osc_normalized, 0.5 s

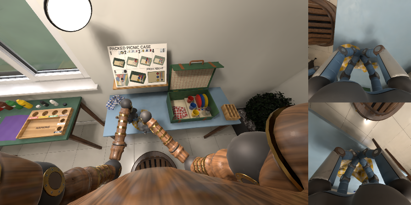R 419 26 70, 3 6 -100, 19 98 6, 4, tips 0 -13 174, 9 -3 171, -3 10 172, -11 0 173. L 523 144 81, 0 0 -100, 46 89 0, 2, tips 0 12 174, 8 1 172, 1 -10 172, -13 1 174. Base. Camera 103 -8 1006, 53 -7 -84, -13 -99 0

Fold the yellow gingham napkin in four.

[0.000, 0.000, 0.000, 0.000, 0.000, 0.000, 1.00, 0.000, 0.000, 0.000, 0.000, 0.000, 0.000, 0.000, 0.000, 0.000, 0.000, 0.000, 0.000, 0.000, 0.000, 0.000, 0.000, 0.000, 0.000, 1.00, 0.000, 0.000, 0.000, 0.000, 0.000, 0.000, 0.000, 0.000, 0.000, 0.000, 0.000, 0.000, 0.000, 0.000, 0.000]
